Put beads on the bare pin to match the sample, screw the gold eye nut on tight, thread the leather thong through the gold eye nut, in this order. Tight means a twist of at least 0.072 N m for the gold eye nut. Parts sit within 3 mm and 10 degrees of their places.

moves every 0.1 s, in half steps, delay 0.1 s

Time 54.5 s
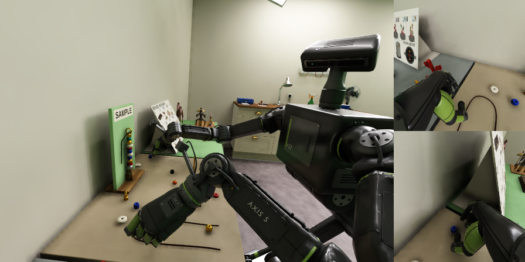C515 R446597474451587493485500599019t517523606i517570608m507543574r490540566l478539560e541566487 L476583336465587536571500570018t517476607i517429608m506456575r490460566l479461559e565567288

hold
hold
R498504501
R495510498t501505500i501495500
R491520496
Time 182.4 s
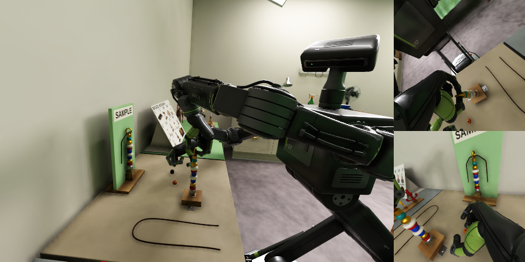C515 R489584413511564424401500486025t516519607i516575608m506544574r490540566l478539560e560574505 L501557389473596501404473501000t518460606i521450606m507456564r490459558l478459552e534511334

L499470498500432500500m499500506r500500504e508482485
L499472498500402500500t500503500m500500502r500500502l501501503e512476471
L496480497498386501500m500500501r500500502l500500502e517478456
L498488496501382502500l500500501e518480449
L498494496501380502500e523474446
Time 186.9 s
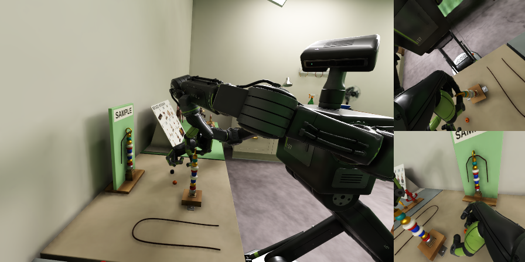C515 R489584413511564424401500486025t516519607i516575608m506544574r490540566l478539560e560574505 L501556389473596498404473493000t518463606i519445607m507457568r490458560l479460556e534510334

L496472497501402502500m500500502r500500502l500500502e512478468
L497480495500386500500m500500502r500500502e516478457
L498488496500382500500m500500502r500500502e519478451
L498492496501380502500m500500502r500500502l500500501e523474446
L500496496501380502500m500500502r500500502e528468451
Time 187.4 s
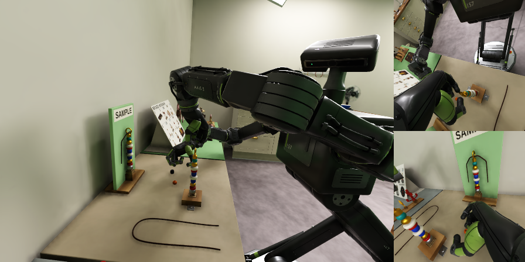C515 R489584413511564424401500486025t516519607i516575608m506544574r490540566l478539560e560574505 L500551388485596476449472419004t517467607i518439608m507457572r490459564l478460558e537505325

L502498495500380500500m500499502
L502498495500380500500r500501501l501501501e537450471
L503498496501380502500r500501501
L503500496501380502500e542432502
L503502496501380502500
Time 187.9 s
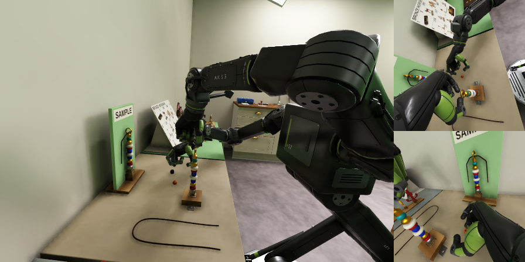C515 R489584413511564424401500486025t516519607i516575608m506544574r490540566l478539560e560574505 L501551387514596476550472418004t517467607i518439608m507457574r490460566l479461559e547493316

L503500496501380502500e543428541
L504498498501414502500
L504496498501462502500
hold
L501498497
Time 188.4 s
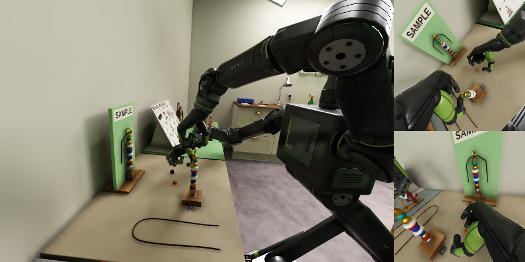C515 R489584413511564424401500486025t516519607i516575608m506544574r490540566l478539560e560574505 L502551387526596491592473471004t517467607i518439608m507457574r490460566l479461559e555479323

hold
L503510501
L503528501t500498499i500502500
L504530498t500495499i500505500
L504520498
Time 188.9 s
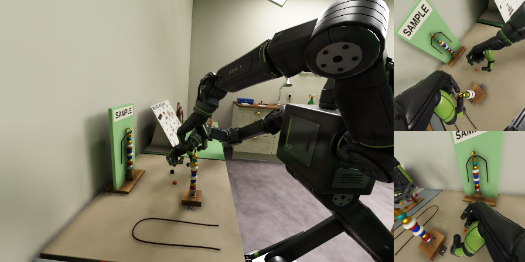C515 R489584413511564424401500486025t516519607i516575608m506544574r490540566l478539560e560574505 L502555387526596491592473470003t517466606i518440608m507457574r490460566l479461559e554480323

L502508499502502499500t500497500i500505500
L502502499500506500500i500505500
L502498499500508500500t500499500i500504500
L502498499500510500500t500498500i500504500
L500500500500538500500t501497498i501504498e489520483
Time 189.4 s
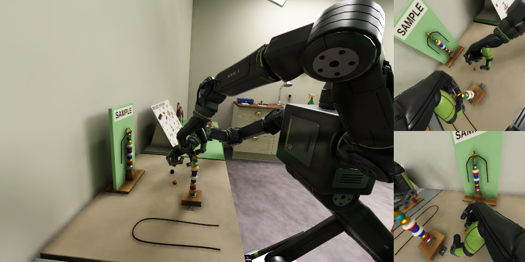C515 R489584413511564424401500486025t516519607i516575608m506544574r490540566l478539560e560574505 L502557387526596490590473466000t517463607i519447608m507457574r490460566l479461559e553482323

L501500502500578500500t501490493i502509493m500500497r500500497l500500498
L499500503500600500500t502484489i503515489l501500497
L498498501500606500500t502485490i503514490m500500497r500500497e463568479
L502498504500608500500t502486492i502513492m500500497r500500497l501499497
L505498504500608500500t502488493i502512493m500500497r500500497e465558510
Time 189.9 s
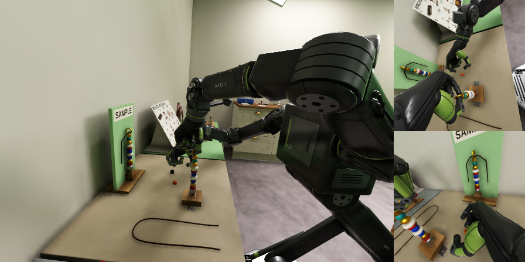C515 R489584412511564424401500486025t516519607i516575608m506544574r490540566l478539560e560574505 L501557387512596475541472413000t517462606i519448607m507456571r490460563l479461557e546494316

L505500504500608500500t502487492i502511493m500500497l500500498
L506500503500610500500t503486491i503512492m500500497r500499497l500500498e468542533
L507500501500608500500t502487492i502511493m500500497l500500498
L507500501500608500500t502486491i502512492m500500497r500499497l500499498e476526547
L506500499500602500500t502484489i503513490m500500497l500499498
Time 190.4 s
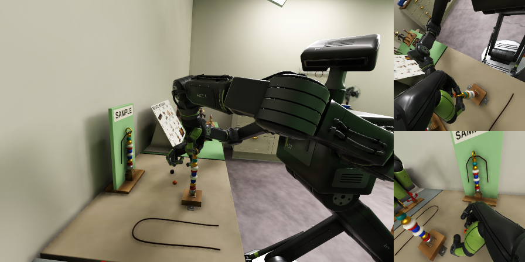C515 R489584413510564424401500486025t516519607i516575608m506544574r490540566l478539560e560574505 L501557388485596477450473418000t518461606i520451606m507456566r490459559l479460553e538506321

L506500499498592501500r500499498
L505500497498588501500t502482489i503515489m500499498l500499499e490508540
L505500497498584501500r500499499l500499499
L505500497498560501500r499499499
L504500498498526501500
